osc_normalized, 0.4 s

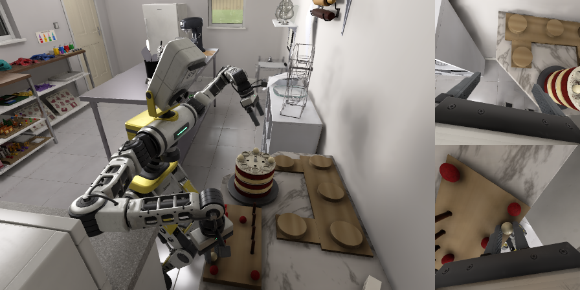R 420 -363 38, 0 0 -100, -51 -86 0, 23. L 373 261 198, 50 4 -87, 9 -100 0, 110. Base. Camera 602 -732 676, -35 77 -53, 91 41 0

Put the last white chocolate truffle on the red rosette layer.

[0.009, 0.077, 0.301, 0.000, 0.000, 0.000, 0.59, 0.000, 0.000, 0.000, 0.000, 0.000, 0.000, -1.00, 0.000, 0.000, 0.000]
